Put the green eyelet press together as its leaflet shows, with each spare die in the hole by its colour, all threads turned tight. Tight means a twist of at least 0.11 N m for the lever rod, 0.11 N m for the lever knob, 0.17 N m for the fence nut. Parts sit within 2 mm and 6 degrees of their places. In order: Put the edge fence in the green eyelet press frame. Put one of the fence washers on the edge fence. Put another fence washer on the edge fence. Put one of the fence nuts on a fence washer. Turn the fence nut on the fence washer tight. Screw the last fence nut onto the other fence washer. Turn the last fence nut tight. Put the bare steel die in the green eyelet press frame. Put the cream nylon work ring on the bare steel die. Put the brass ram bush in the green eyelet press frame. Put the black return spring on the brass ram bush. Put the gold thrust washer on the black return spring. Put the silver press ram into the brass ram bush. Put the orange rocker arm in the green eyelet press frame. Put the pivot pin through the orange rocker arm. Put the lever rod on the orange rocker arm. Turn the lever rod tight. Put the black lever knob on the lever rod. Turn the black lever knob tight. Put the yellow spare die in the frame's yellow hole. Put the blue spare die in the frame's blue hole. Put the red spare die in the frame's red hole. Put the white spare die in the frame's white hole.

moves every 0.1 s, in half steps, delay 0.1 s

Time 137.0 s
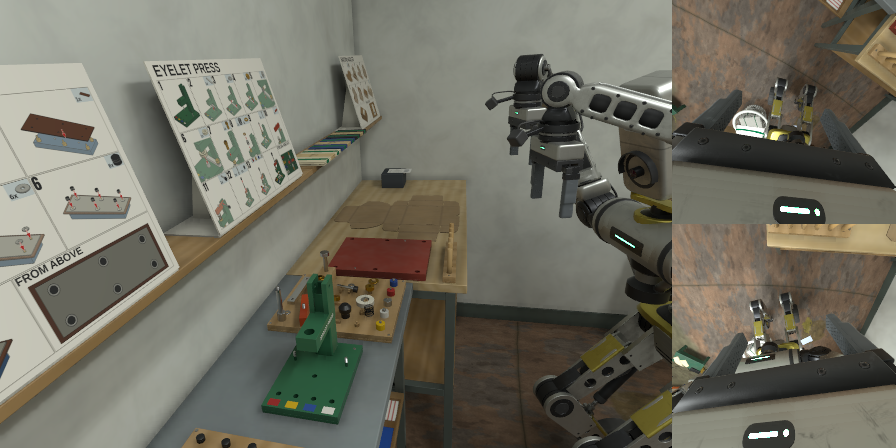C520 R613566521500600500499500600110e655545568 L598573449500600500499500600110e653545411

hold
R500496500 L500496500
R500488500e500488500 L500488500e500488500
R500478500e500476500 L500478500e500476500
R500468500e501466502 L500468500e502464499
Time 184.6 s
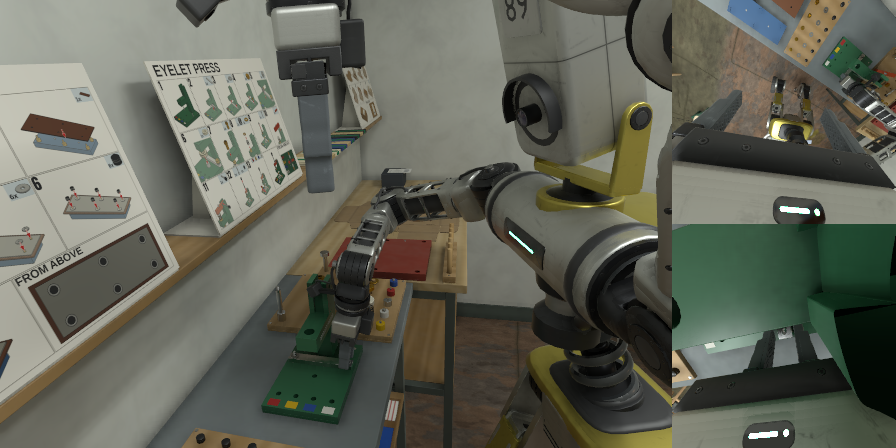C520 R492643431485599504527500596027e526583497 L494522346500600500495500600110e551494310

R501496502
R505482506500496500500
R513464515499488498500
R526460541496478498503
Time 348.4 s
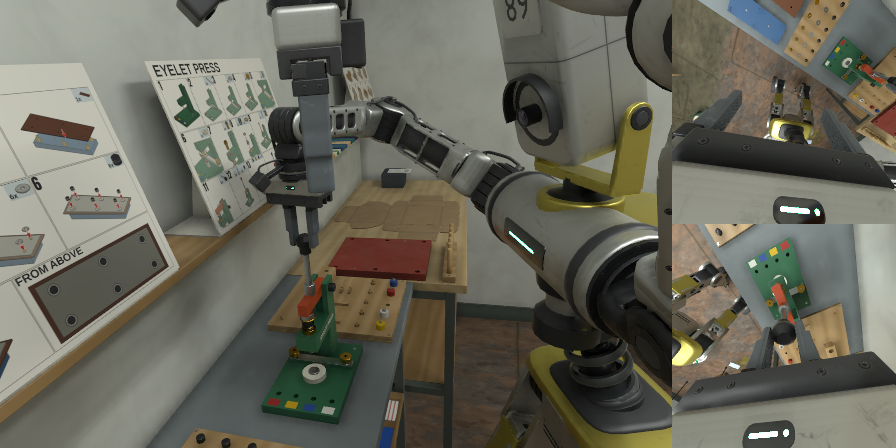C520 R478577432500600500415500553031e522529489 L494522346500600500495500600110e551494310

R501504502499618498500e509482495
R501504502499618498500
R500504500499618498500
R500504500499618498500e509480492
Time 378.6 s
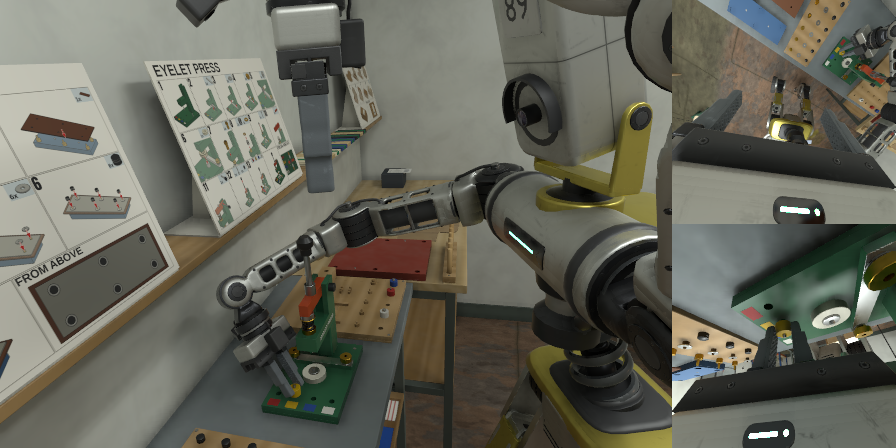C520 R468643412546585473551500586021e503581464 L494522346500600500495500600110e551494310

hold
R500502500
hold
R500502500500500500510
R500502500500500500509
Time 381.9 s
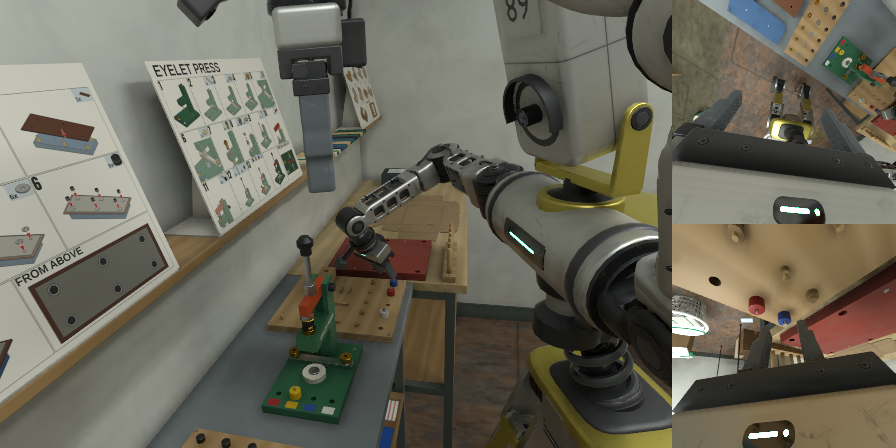C520 R523636510541585534436500577037e563563516 L494522346500600500495500600110e551494310

hold
R500500500
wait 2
R507516505
R513530510
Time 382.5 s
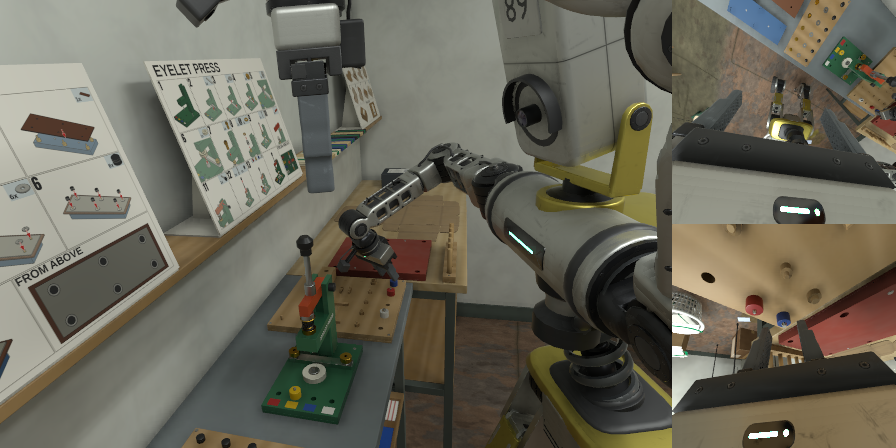C520 R524638511540585534435500576037e564563516 L494522346500600500495500600110e551494310

R516532513
R513526513
R508516506
hold
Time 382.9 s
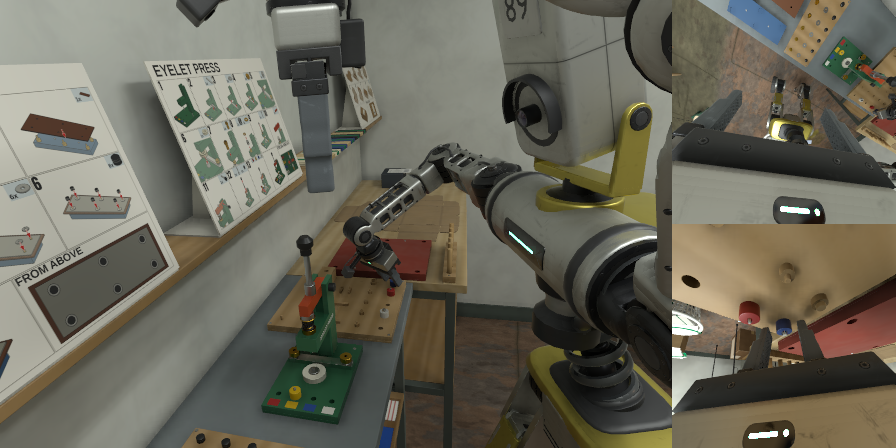C520 R527644513541585534435500576037e564563516 L494522346500600500495500600110e551494310

hold
R500498500500500500464
hold
hold
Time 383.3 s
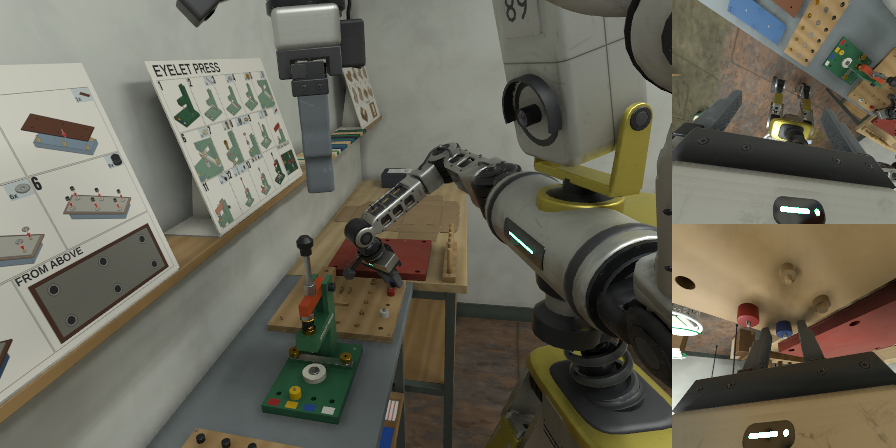C520 R527644514540585534435500576032e565563516 L494522346500600500495500600110e551494310

hold
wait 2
R497482497500496500500
R497464490498492501500
R485456463497480505500
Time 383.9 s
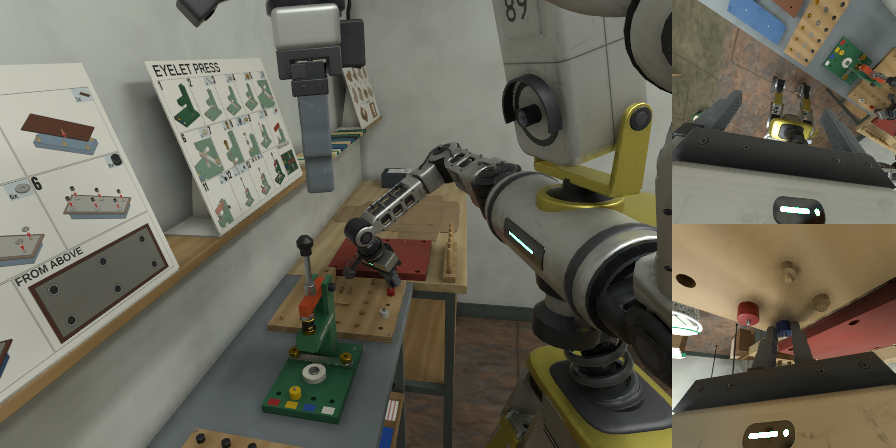C520 R527643513540585535434500575020e565563516 L494522346500600500495500600110e551494310

R476456434492470506500
R470456413491462508500
R469456406489458506500
R470462401491454505500
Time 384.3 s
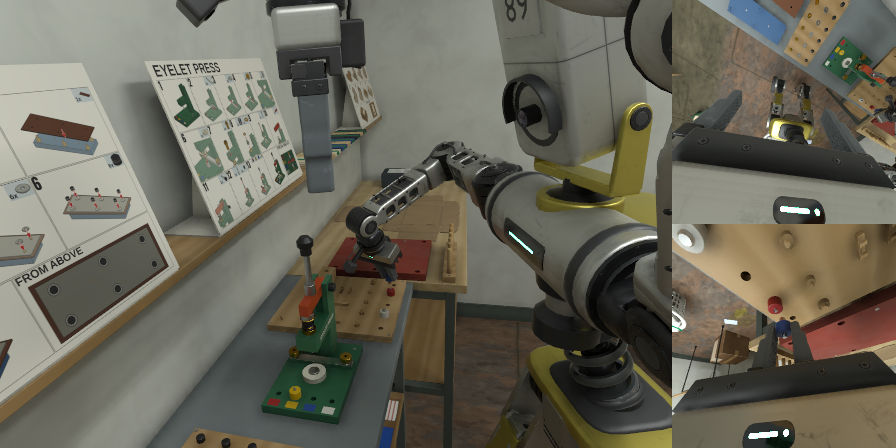C520 R523634501528588538420500560020e565562516 L494522346500600500495500600110e551494310

R470468398491450505500
R467474395491446502500e428508485 Le502500499
R466482393493444501500e411508477
R463490396496444501500e400512464
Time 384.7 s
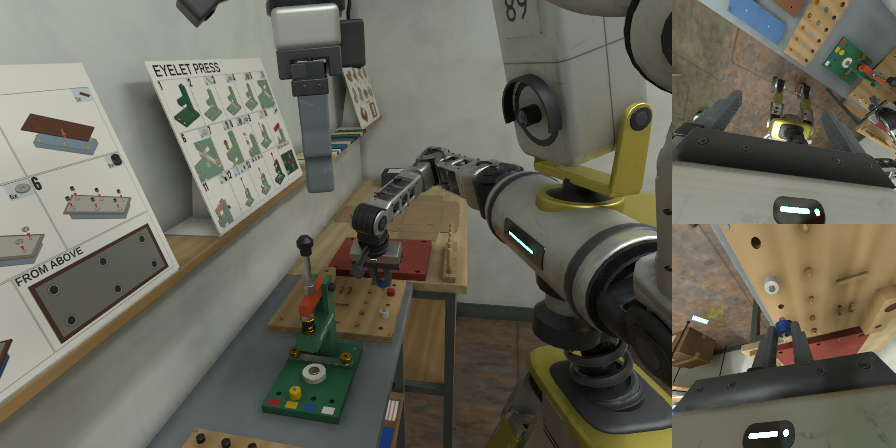C520 R516626479511591539404500527020e553565514 L494522346500600500495500600110e551494310

R462500394497446500500e395516455
R456506396500446500500e391518437
R451512397503448500500e394516429
R450516399503454500500e399498415
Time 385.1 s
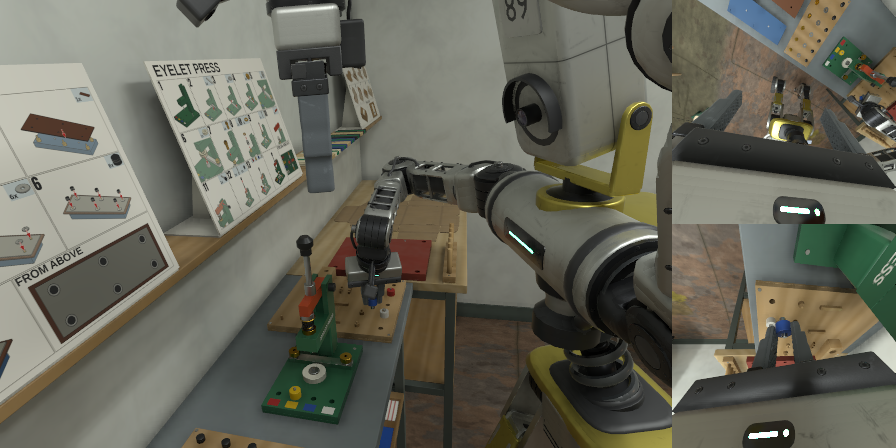C520 R507626457495592539401500486020e531568504 L494522346500600500495500600110e551494310

R445520403504458502500e406476409
R441522406505460503500e422486409
R439526408507464505500e435502406
R439528410508468506500
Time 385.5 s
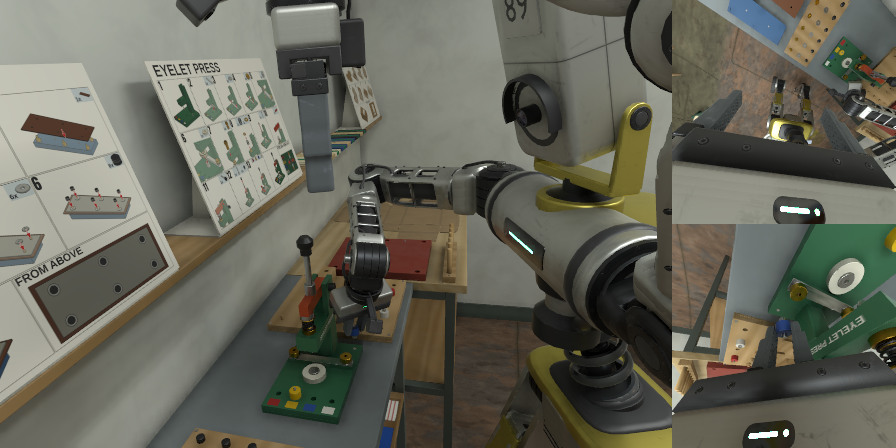C520 R496630436481590539411501455020e511566485 L494522346500600500495500600110e551494310

R436528413508470506500
R435528419506474508500
R440528428506478508500
R458526452504482505500
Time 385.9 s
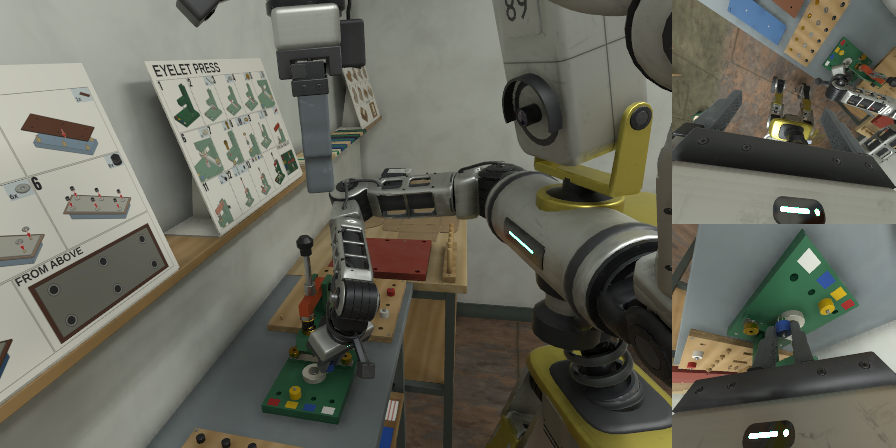C520 R482636417469587539422501437020e501569465 L494522346500600500495500600110e551494310

R477524475503488503500
R491514492500494503500
hold
hold
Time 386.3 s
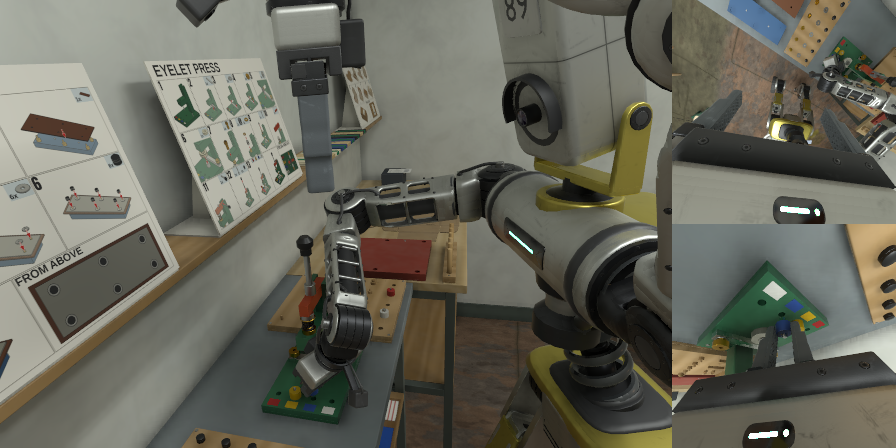C520 R476640410463585538429500430020e499571457 L494522346500600500495500600110e551494310

hold
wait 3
R500504500499500498500
R500508500
R500510500
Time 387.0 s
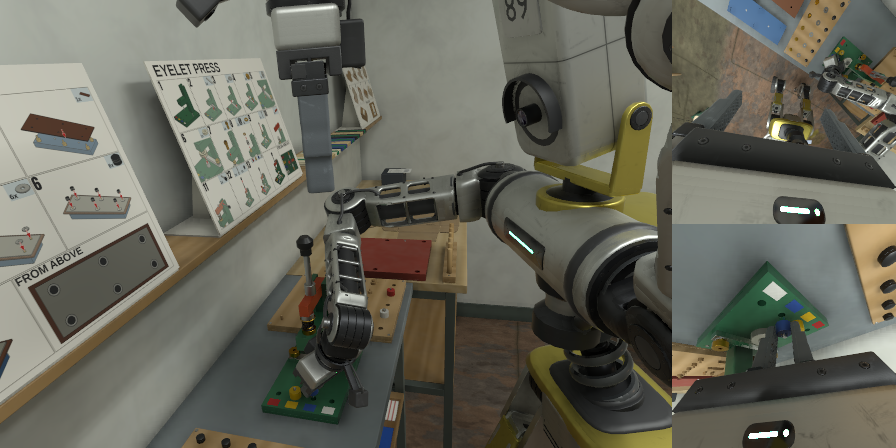C520 R476641410463585537429500430020e499571458 L494522346500600500495500600110e551494310

R500512500
R500514500
R500516500
R500510500
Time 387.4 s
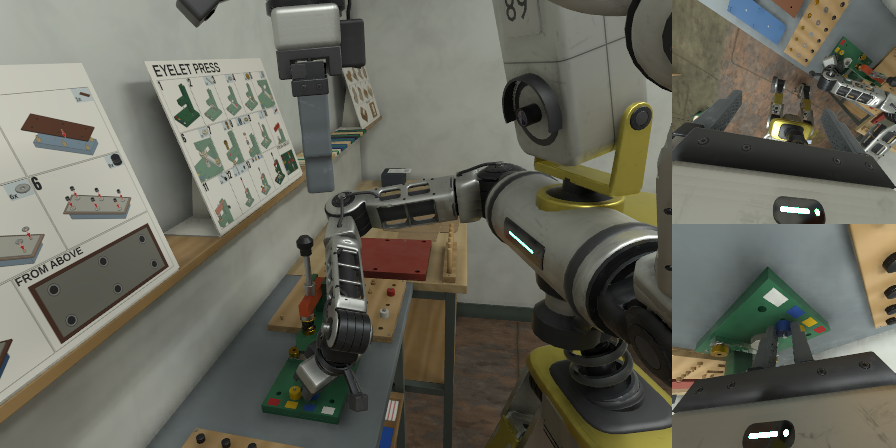C520 R476643410463585537429500430020e499573458 L494522346500600500495500600110e551494310

hold
hold
R500502500500498500510
R500502500500498500509
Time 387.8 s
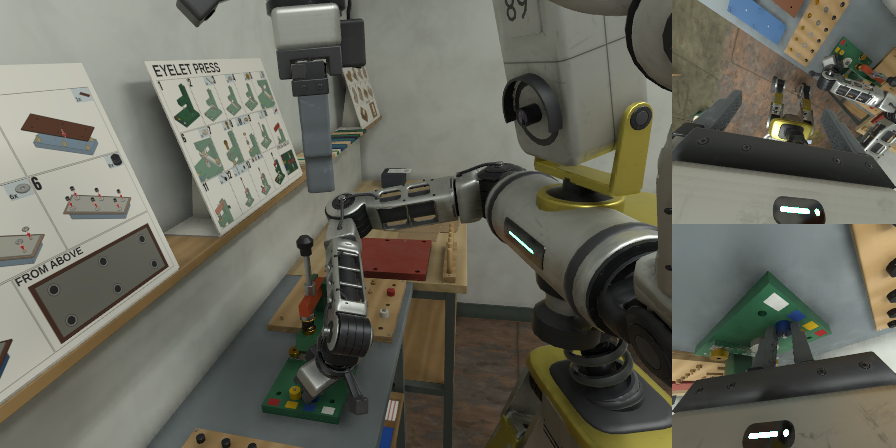C520 R476644410463585537429500430020e499573457 L494522346500600500495500600110e551494310

R500500500
hold
R505490496
R511474491499502498500
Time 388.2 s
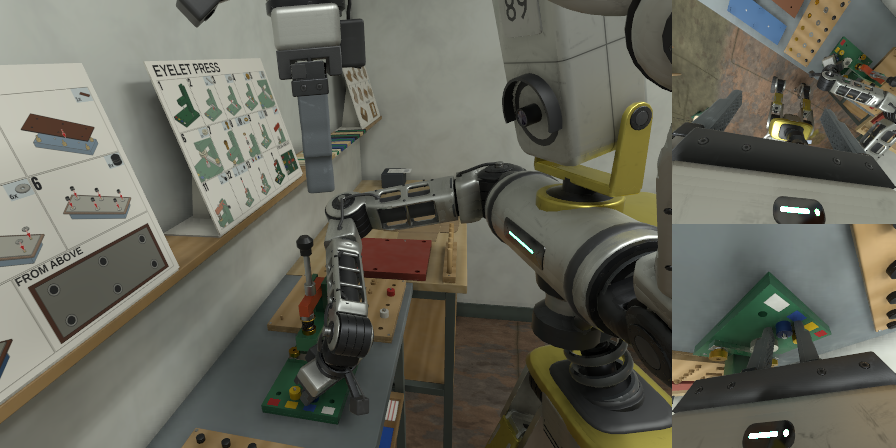C520 R476644410463585537429500429029e499573458 L494522346500600500495500600110e551494310

R524468501495500494500
R542472525489500486500
R555476551482500481503
R565480569479498478500
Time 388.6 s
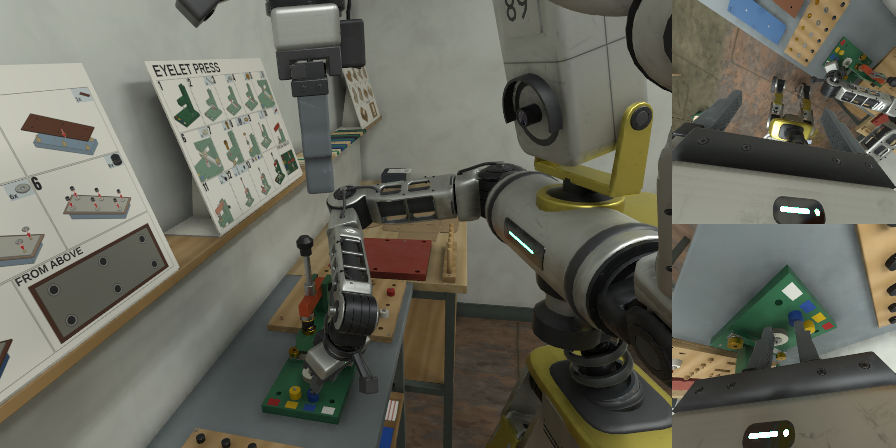C520 R483638413469589532429500429029e500571463 L494522346500600500495500600110e551494310

R568484579479498478500
R566488586479500478500e577482621
R560492588479502478500e594482620
R555496592479502478500e612482613
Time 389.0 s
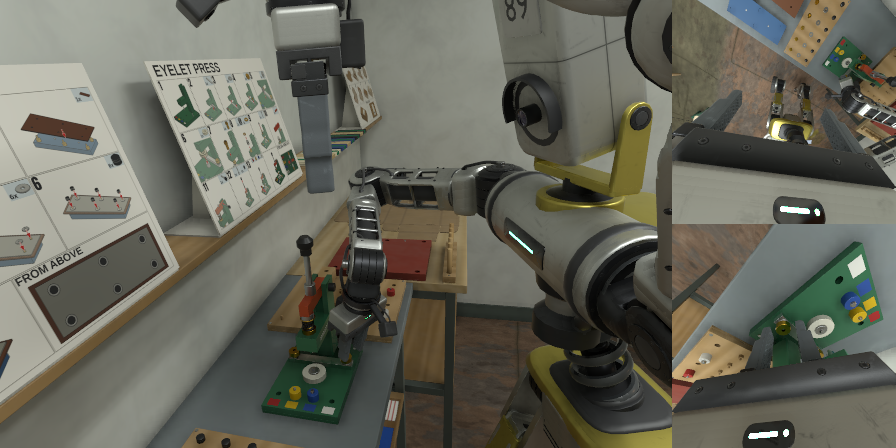C520 R497635430483597517430500429032e513567487 L494522346500600500495500600110e551494310

R552500594481502480503
R546500597481504480500
R542502598482504481500
R536502600482504481500
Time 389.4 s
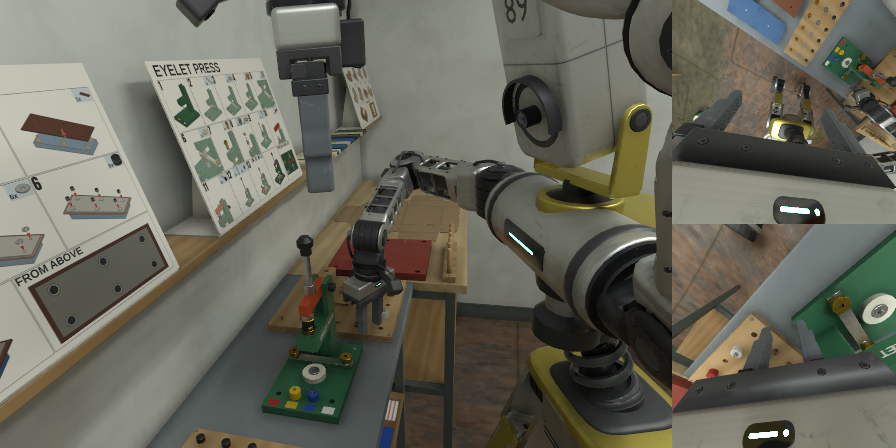C520 R507635450498600502428500430035e539565509 L494522346500600500495500600110e551495310

R533504603483504483500
R530502602483506483500
R527502602483506483503
R526502603484504484500
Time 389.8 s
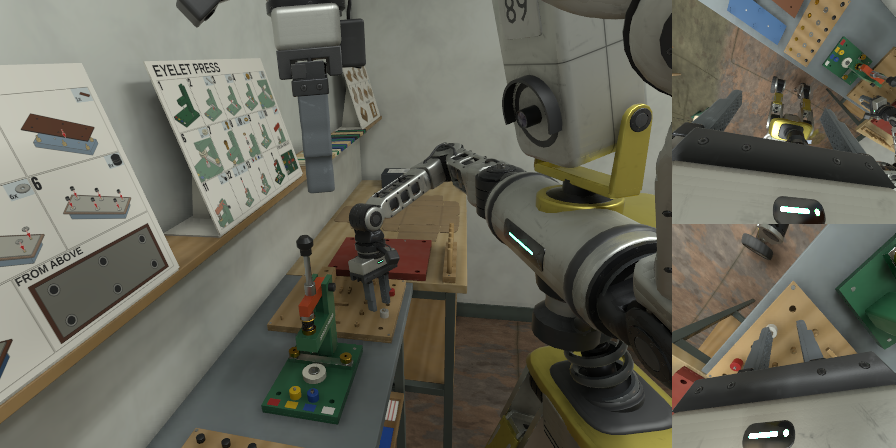C520 R514635472510599488426500433036e565563516 L494522346500600500495500600110e551495310

R523502603483504486500
R522500601483504486500
R519500596486504486500
R516500583486504486500
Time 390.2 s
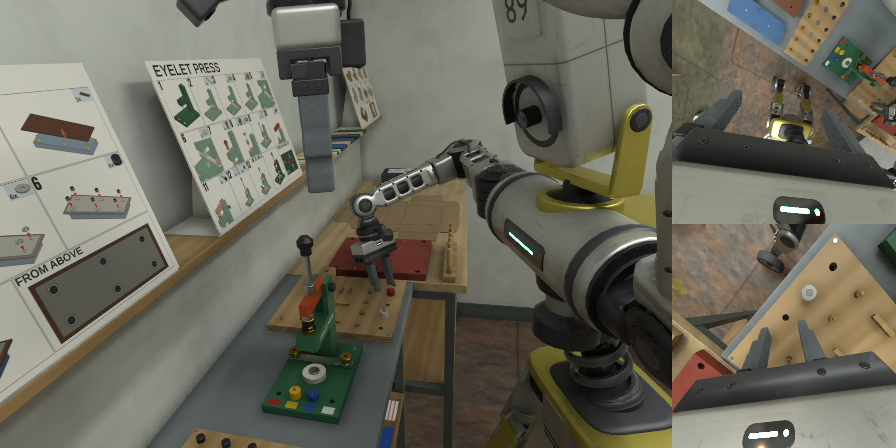C520 R519635494520595475423499436038e576562516 L494522346500600500495500600110e551495310

R512506555488504489500
R508516522
R507518502499500498500
R503510497
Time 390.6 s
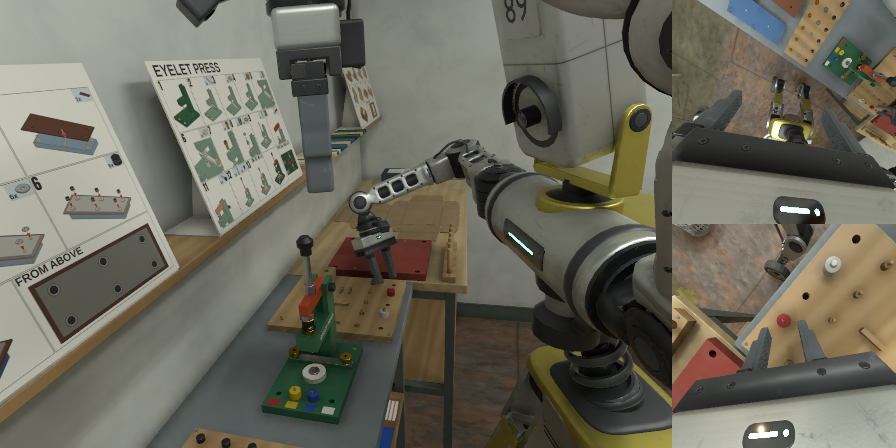C520 R522637503525591468422500438038e575561516 L494522346500600500495500600110e551495310

hold
hold
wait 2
R503514495
R508528488
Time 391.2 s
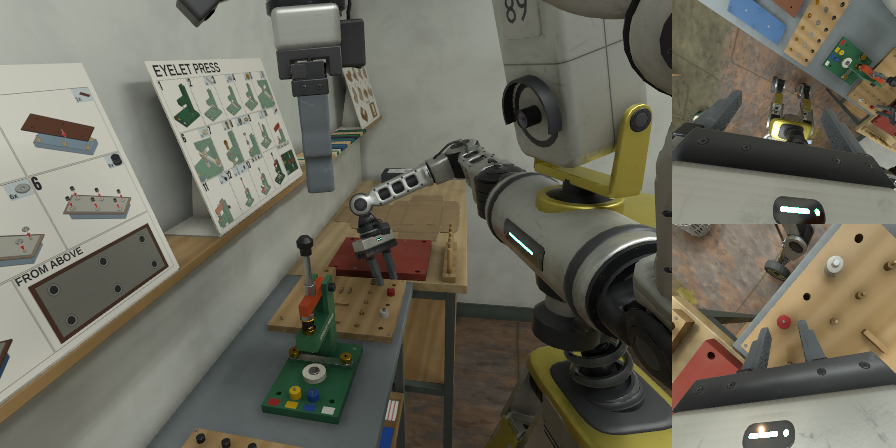C520 R522638503525591468422500437038e575562516 L494522346500600500495500600110e551495310

R510532487
R507526489
R503516495
hold
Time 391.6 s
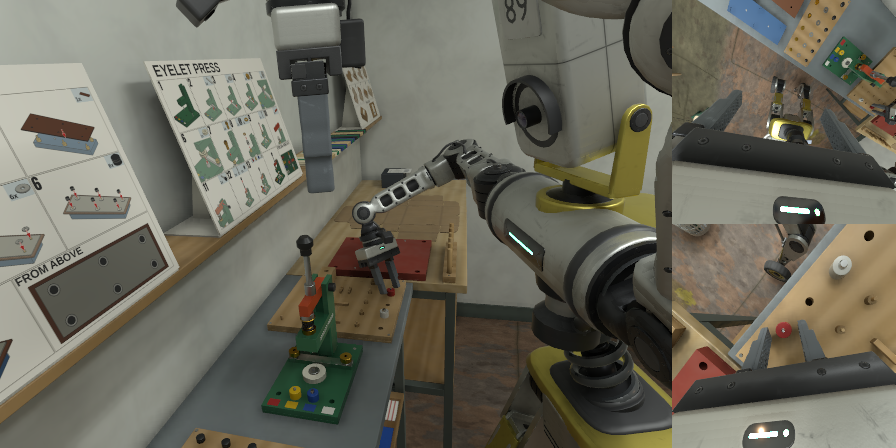C520 R524644500525591468422500437038e574562516 L494522346500600500495500600110e551495310

hold
R501500502500500500462
hold
R500500500
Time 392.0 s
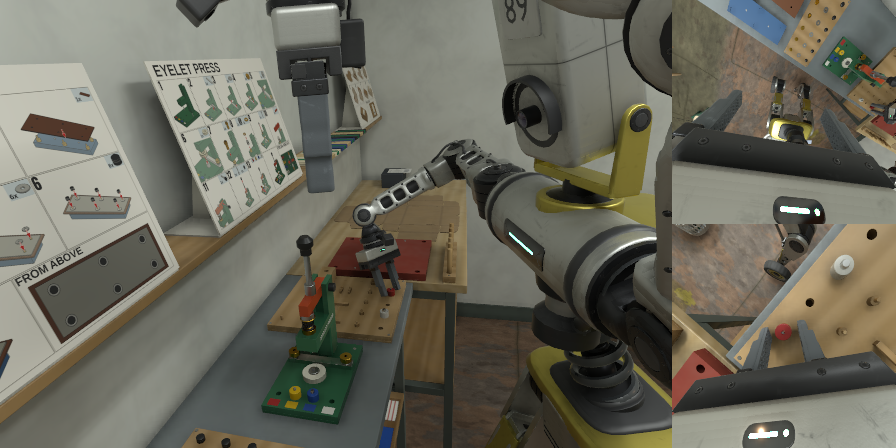C520 R524645500525591468422500437024e574562516 L494522346500600500495500600110e551495310

hold
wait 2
R496484498500502500500
R486468493499504498500
R458464475495508497500
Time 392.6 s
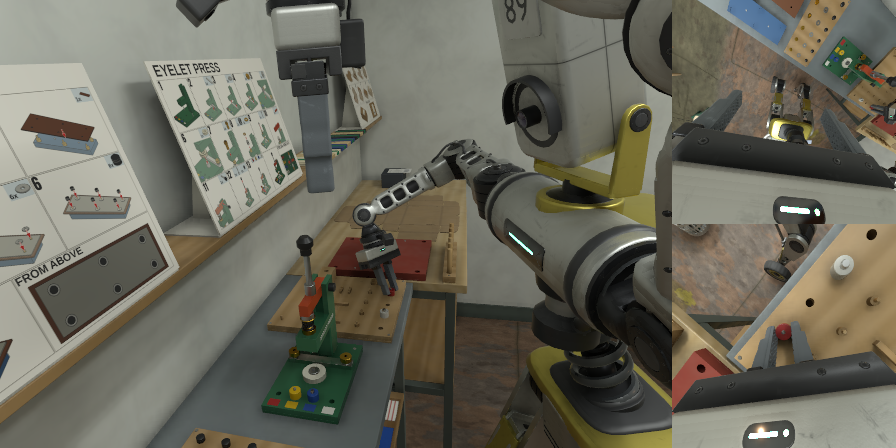C520 R524644500525591468422500438021e574562516 L494522346500600500495500600110e551495310

R430470457489512493500
R414476449487512490500
R407478444487512490500e407508491
R405482439488512492500e401504484
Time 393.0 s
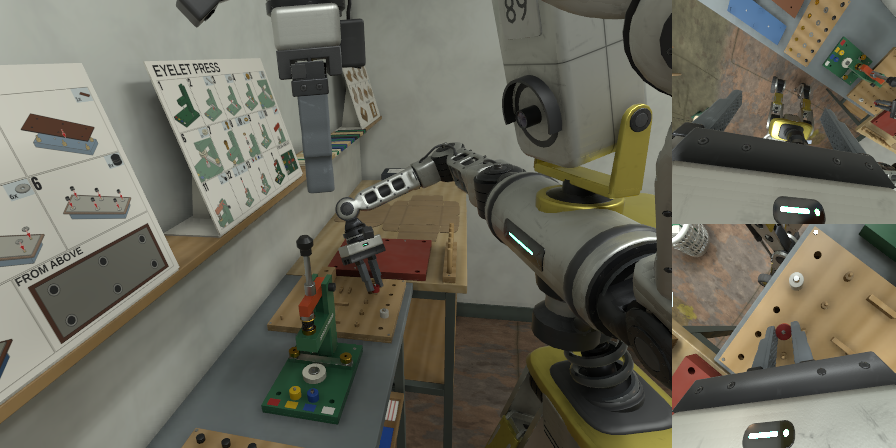C520 R511637493527588460417500444021e563563516 L494522346500600500495500600110e551495310

R405486439486510493500
R405490439486508493500
R407494434486508493500
R410498429489506493500
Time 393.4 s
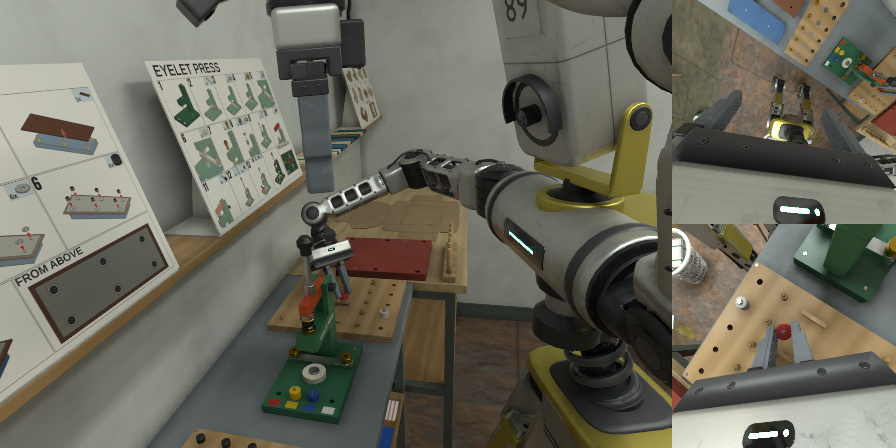C520 R490634480529581450413500450021e542565510 L494522346500600500495500600110e551494310

R414502428491504495500
R419506424493502498500e416514437
R422508419494502499500
R430510412
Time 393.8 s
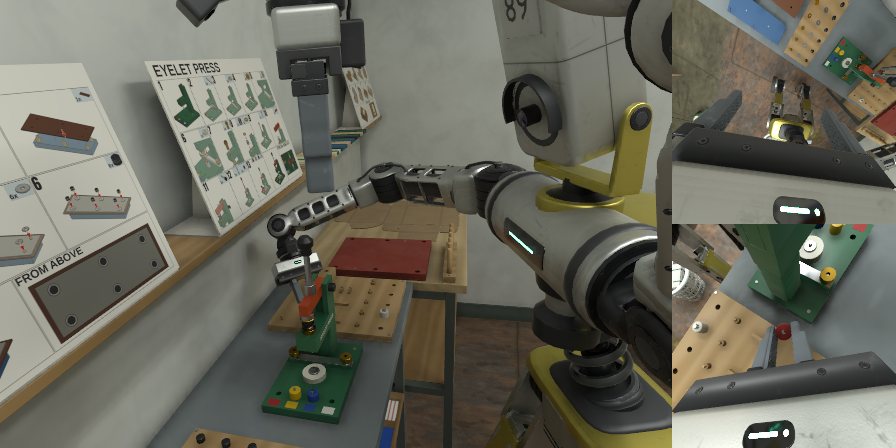C520 R472634464531576443412500453021e523569498 L494522346500600500495500600110e551494310

R441512406503500500500
R452514402508498504500
R463512398512498508500e464496447
R480512397517498512500e474484462
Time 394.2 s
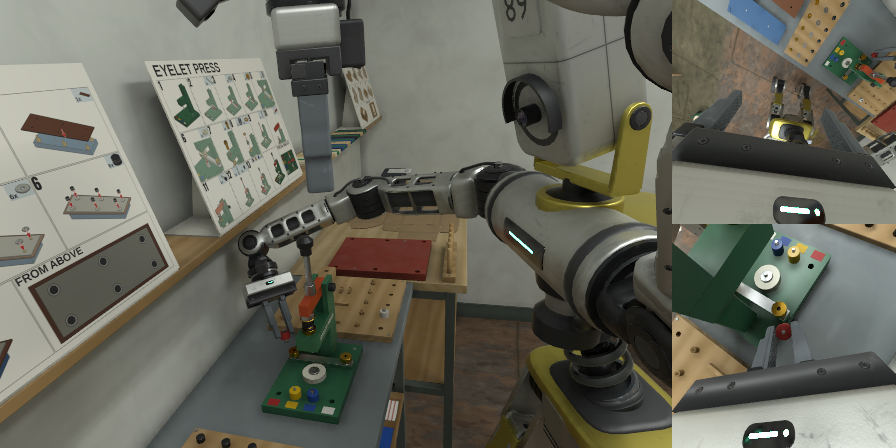C520 R459637444531577444412501452021e510572483 L494522346500600500495500600110e551494310

R494508396521498513500e477480469
R509506401524498514500e481474474
R518504415521498513500e482470476
R515508443516500510500
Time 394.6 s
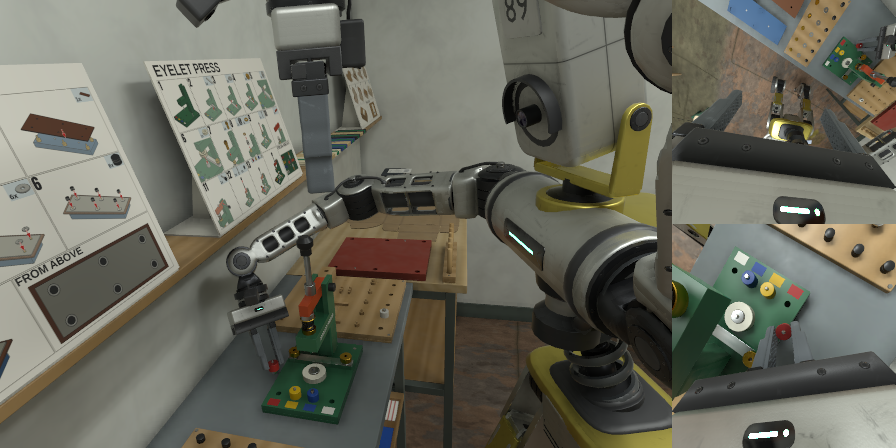C520 R457639422525587457413500451021e505568475 L494522346500600500495500600110e551495310

R510512471509500505500
R505510491
hold
hold
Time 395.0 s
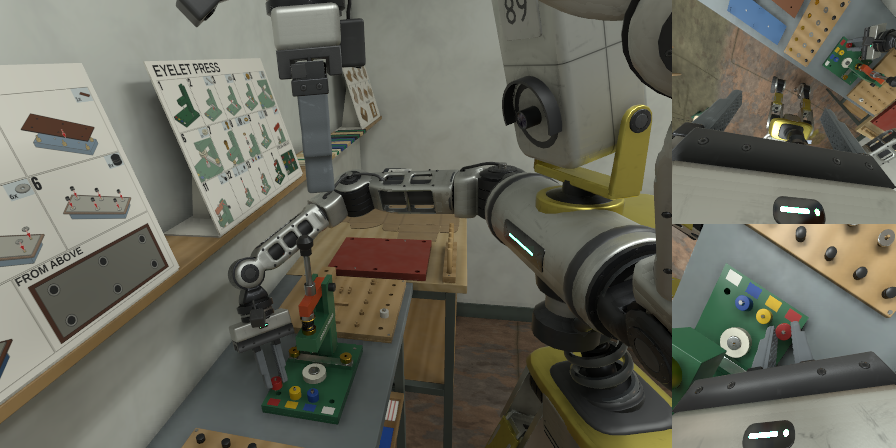C520 R459641414520591465413500450021e503566473 L494522346500600500495500600110e551495311

hold
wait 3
R500502500
R500506500
R500510500
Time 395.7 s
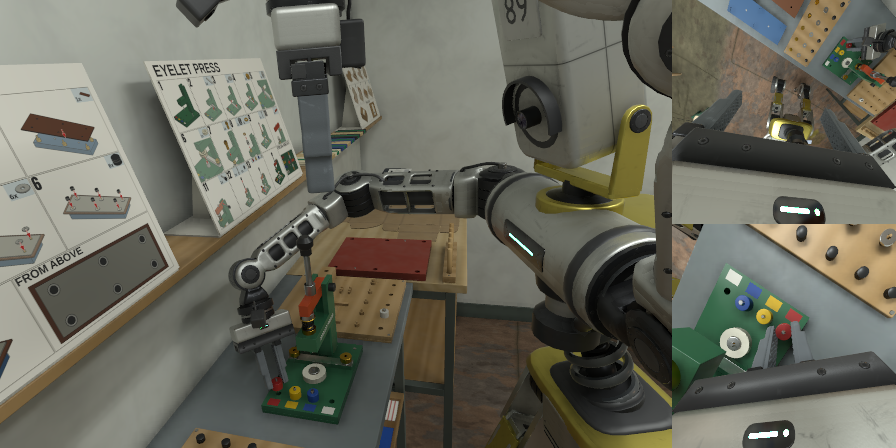C520 R459641414520591465413500450021e503566473 L494522346500600500495500600110e551495311

R500512500
R500514500
R500514500
R500510500
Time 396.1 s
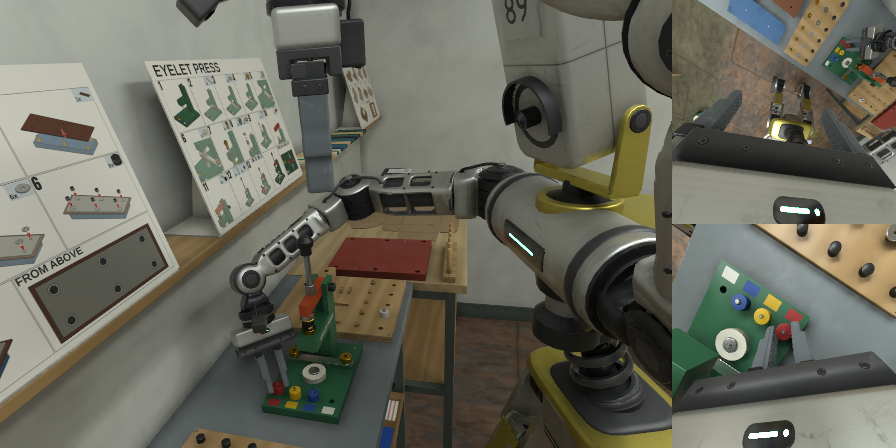C520 R459644414520591465413500450021e503567472 L494522346500600500495500600110e551495311

hold
hold
R500500500500500500510
R500500500500500500509
hold
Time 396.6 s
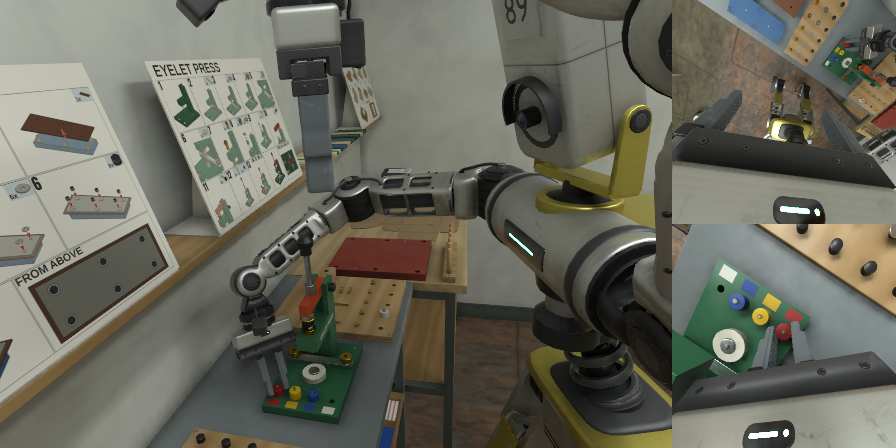C520 R459645414520591465413500450025e503568472 L494522346500600500495500600110e551495311

hold
R498498501
R495484509499500498500
R488474520497500500500
R475482542492502496500
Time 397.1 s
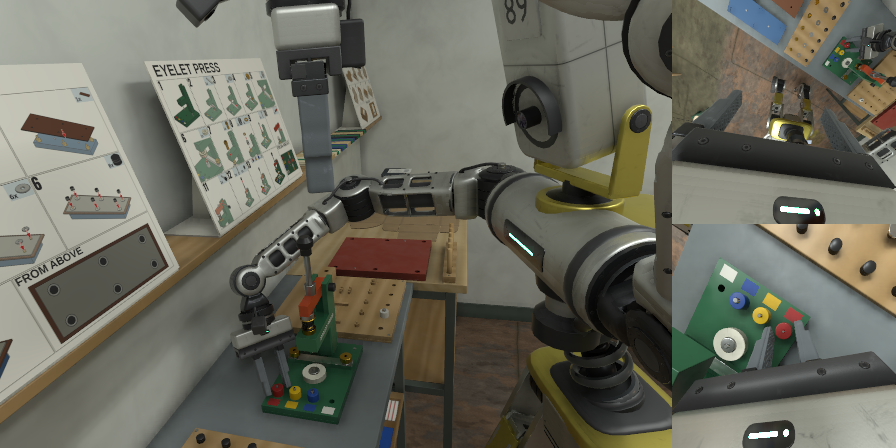C520 R459644415521591464413500450030e503568472 L494522346500600500495500600110e551495311

R464500563485504492503
R465510583481506490500e506532501
R475508596482510491500e509524508
R500500601491514495500e524508542
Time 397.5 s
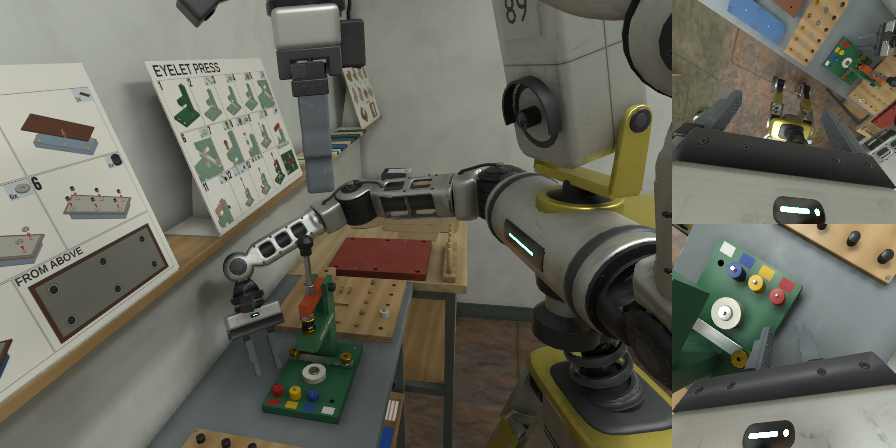C520 R453642427524586455412500453033e504572473 L494522346500600500495500600110e551495310

R526496600496516498500e541492575
R551490593503516500500
R570486582508514504503
R586484566512508505500
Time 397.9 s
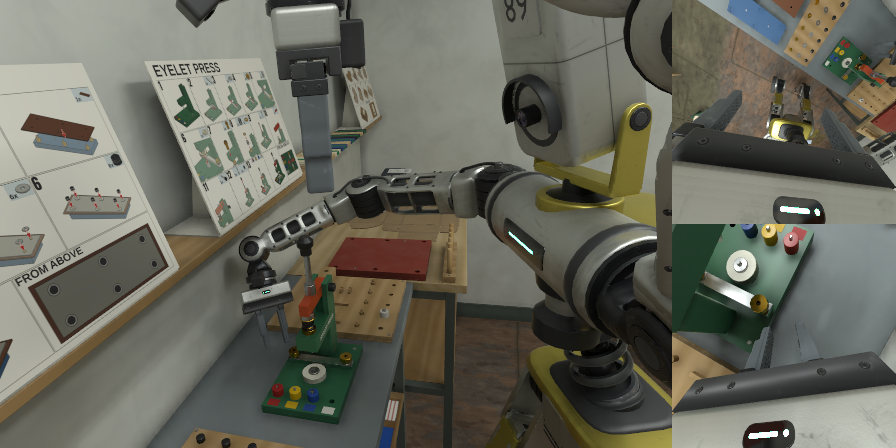C520 R457641448520584449407500463033e513571487 L494522346500600500495500600110e551494310

R594484554515504506500
R599484548518500506500
R602486545519494505500e591474557
R603488542519488505500e592480546
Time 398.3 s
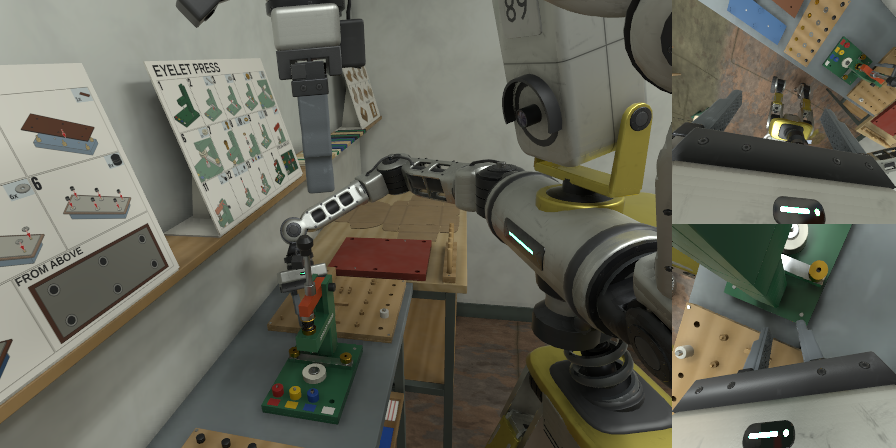C520 R476638461514590458406499467036e533564506 L494522346500600500495500600110e551494310

R604490538518484506503
R606492540518478506500
R603494539516472507500
R594498539514468507500
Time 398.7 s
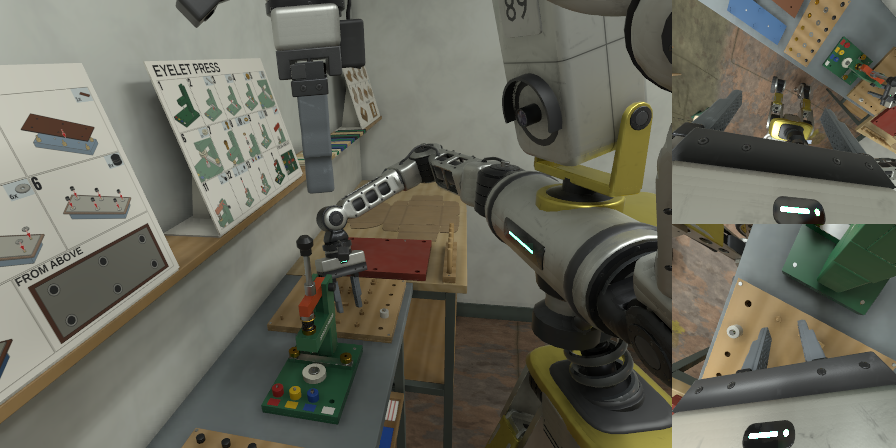C520 R499636470513595472410499457039e554562514 L494522346500600500495500600110e551494310

R579504533512466505500
R551514520507476502500
R522520505503488500500
R506516501
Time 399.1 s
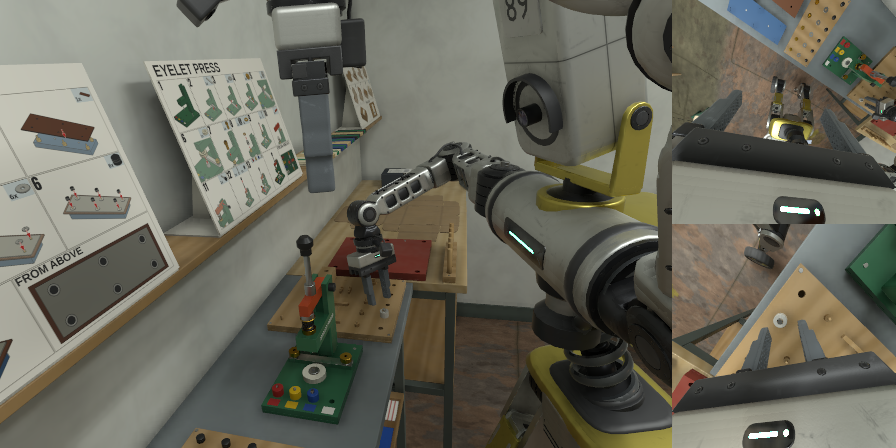C520 R515637477512598483421499439039e570563516 L494522346500600500495500600110e551494310

hold
hold
hold
hold
R503516497
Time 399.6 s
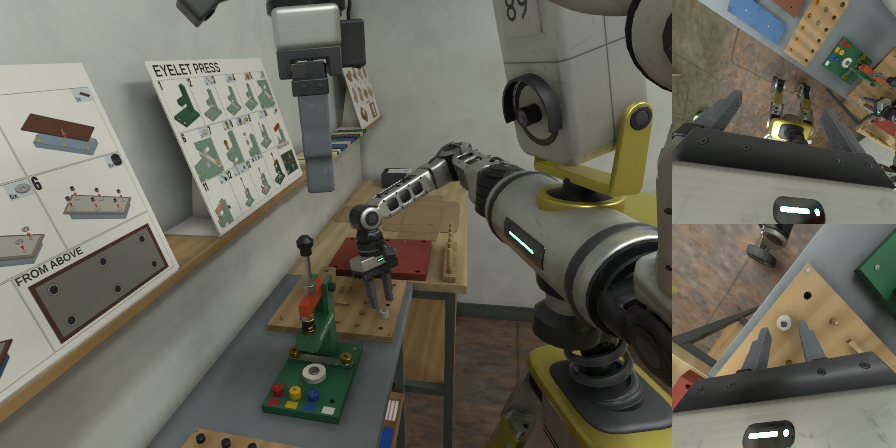C520 R516639477513598484422500437039e570563516 L494522346500600500495500600110e551494310

R505530496
R505532493
R503526495
R503514497
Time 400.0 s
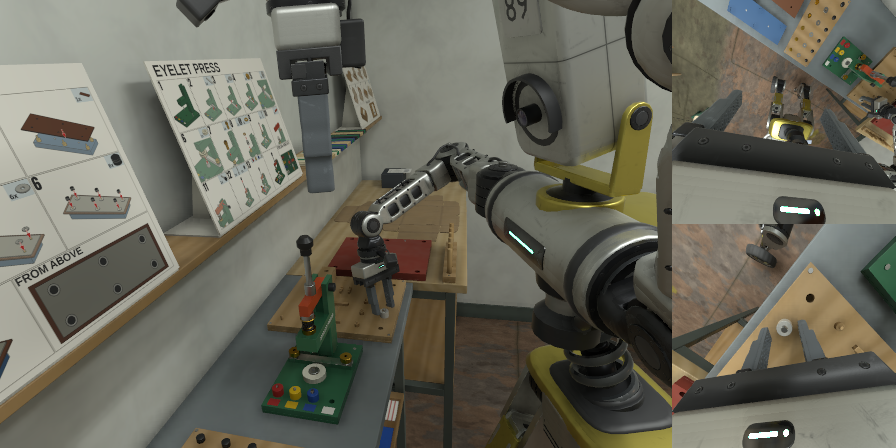C520 R517643476513598484422500437039e569563516 L494522346500600500495500600110e551494310

hold
R500500500
R500500500500500500462
hold
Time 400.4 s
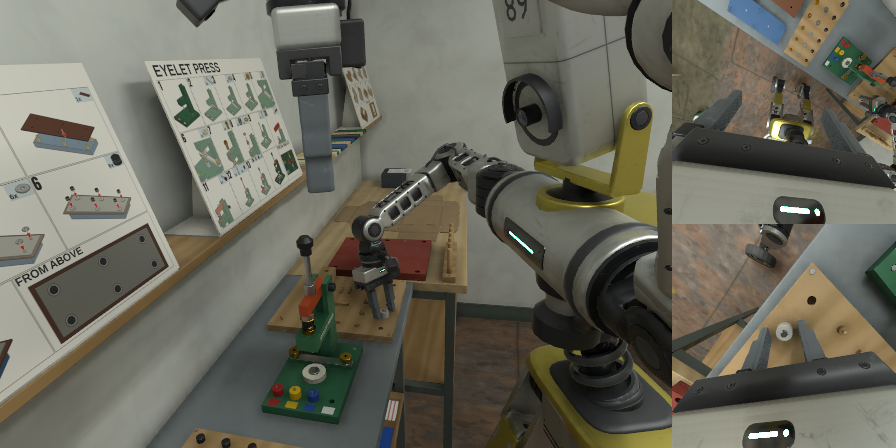C520 R517645475513598484422500437039e568563516 L494522346500600500495500600110e551494310

hold
hold
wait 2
R499486498500504500500
R496474493500512500500
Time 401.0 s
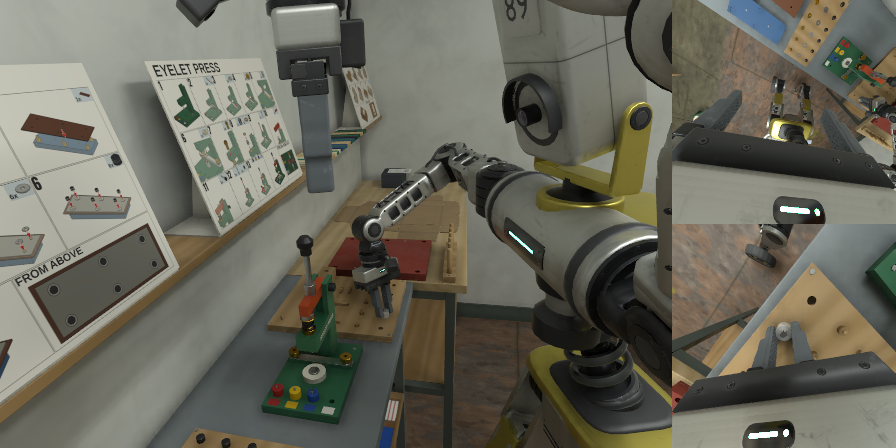C520 R517645475513598484422500437021e568563516 L494522346500600500495500600110e551494310

R491474474500532500500
R485482453500552500500
R480484438500562500500
R478484433500564500500
